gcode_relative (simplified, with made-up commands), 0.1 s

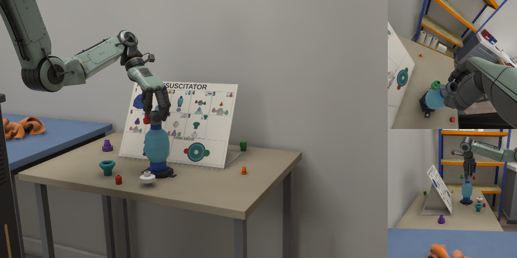R 487 -198 967, 0 0 -100, -42 -91 0, 43, tips 19 25 149, 31 86 150, 8 87 150, -13 52 67. Base. Camera -890 -992 1328, 87 42 -25, 42 -91 -4

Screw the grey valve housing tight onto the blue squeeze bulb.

G91 G1 X0.1 Y-0.1 Z3.9 A0.0 B0.0 C0.0 S42.7
M100 (ring) 0.0 -0.2 1.8
